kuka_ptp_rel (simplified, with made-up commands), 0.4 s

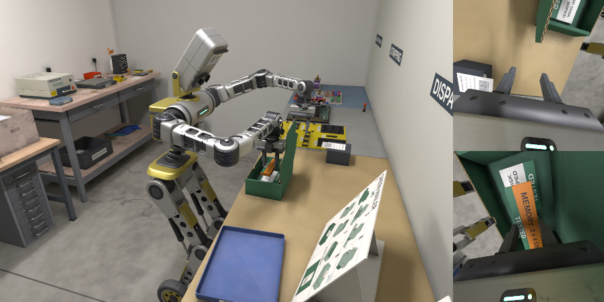R joints 82 16 -79 92 83 -100 -14, 431 -19 924, -1 -1 -100, 100 -3 -1, 41. L joints 110 42 -107 80 111 -88 -55, 513 234 1003, -2 -10 -99, -100 1 2, 50. Torso joints 375. Base. Camera 700 -1183 1538, -34 84 -42, 93 37 -2

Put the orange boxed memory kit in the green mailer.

R: PTP_REL {A1 -4.74, A2 -1.96, A3 -5.58, A4 -2.58, A5 -5.25, A6 6.76, A7 -0.80}
R: GRIP(52.1)
L: PTP_REL {A1 0.13, A2 0.02, A3 0.06, A4 -0.05, A5 0.07, A6 -0.16, A7 -0.03}
SET_torso({t1 -1.4})
